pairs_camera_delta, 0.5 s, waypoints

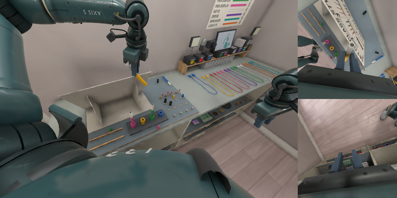R 475 100 417, 28 74 62, -94 34 1, 28. L -61 -123 447, -13 55 82, 33 -76 56, 15. Base. Head 25 46. Camera 556, 0 -69 -72

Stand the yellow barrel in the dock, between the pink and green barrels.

R: position x=+0 y=+0 z=+0 | L: position x=+27 y=+149 z=+47 rotation rx=+9.8 ry=-14.9 rz=+28.7 grip=-15 | base forward=+0 left=+0 turn_left=+0.0
